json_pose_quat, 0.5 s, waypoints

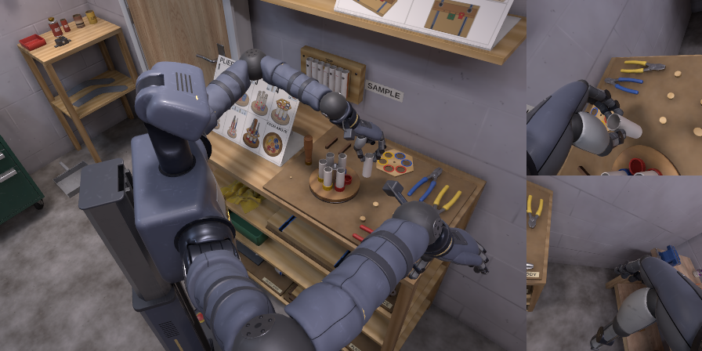R 505 -328 305, 0 0 -100, 100 0 0, 96, tips 15 -12 123, 21 106 124, 4 106 125, -13 107 122, -28 104 102. L 583 122 184, 3 -2 -100, -99 17 -3, 18, tips 15 -31 123, 24 -64 125, 6 -64 125, -10 -43 56, -22 -42 51. Base. Camera 113 -656 1004, 13 70 -70, 96 -27 -9
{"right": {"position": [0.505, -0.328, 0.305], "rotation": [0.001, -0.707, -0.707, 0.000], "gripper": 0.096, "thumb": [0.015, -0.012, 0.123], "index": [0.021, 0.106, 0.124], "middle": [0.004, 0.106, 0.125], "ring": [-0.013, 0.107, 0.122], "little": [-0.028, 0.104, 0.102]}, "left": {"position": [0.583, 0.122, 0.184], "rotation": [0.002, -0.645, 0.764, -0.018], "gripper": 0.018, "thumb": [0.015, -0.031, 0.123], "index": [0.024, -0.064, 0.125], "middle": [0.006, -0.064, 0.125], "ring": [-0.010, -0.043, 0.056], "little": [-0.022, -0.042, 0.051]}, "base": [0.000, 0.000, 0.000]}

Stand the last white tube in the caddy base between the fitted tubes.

{"right": {"position": [0.504, -0.328, 0.306], "rotation": [0.000, -0.707, -0.707, 0.000]}, "left": {"position": [0.544, 0.180, 0.148], "rotation": [-0.001, -0.645, 0.764, -0.021], "gripper": 0.003, "thumb": [0.017, -0.056, 0.114], "index": [0.022, -0.051, 0.121], "middle": [0.006, -0.052, 0.120], "little": [-0.021, -0.041, 0.051]}}
